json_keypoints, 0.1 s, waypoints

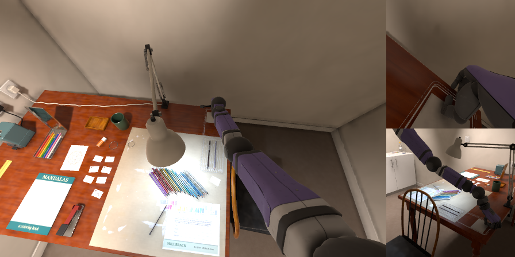R 157 -654 3, -3 3 -100, 2 -100 -3, 5, tips 18 31 104, 18 65 105, 6 36 87, -9 31 78, -18 32 70. Base. Camera 209 -63 826, 7 -46 -89, -99 -14 0
{"arm": {"points": [160.1, -657.8, 122.6, 156.7, -641.9, 3.1, 157.2, -666.9, 2.3], "thumb": [17.6, 30.5, 104.1], "index": [17.9, 65.0, 104.7], "middle": [6.4, 36.2, 87.0], "ring": [-8.8, 31.4, 78.4], "little": [-18.3, 32.0, 70.4]}, "base": [0.0, 0.0, 0.000]}

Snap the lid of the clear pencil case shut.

{"arm": {"points": [158.8, -659.0, 116.2, 154.8, -642.5, -3.2, 155.4, -667.6, -4.1], "thumb": [17.6, 30.4, 104.1], "index": [17.5, 65.2, 104.6], "middle": [6.4, 36.7, 86.9], "ring": [-8.8, 30.6, 77.1], "little": [-17.4, 32.1, 70.4]}, "base": [0.1, 0.0, 0.000]}
